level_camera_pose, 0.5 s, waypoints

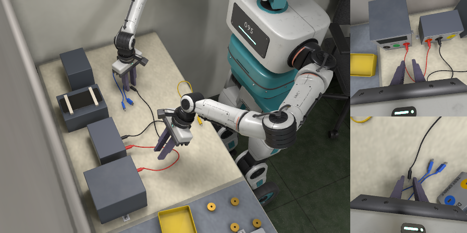R -168 1341 1126, 0 100 0, -65 0 -76, 30. L -30 1242 736, -40 90 -17, -40 0 92, 25. Base. Camera 1354, 2 81 58, 100 -2 0
R458835532500600500435500424030 L493811434460590483460500592025 B500500500

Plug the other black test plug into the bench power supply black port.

R458835531500600500435500424000 L493811434459590483461500592025
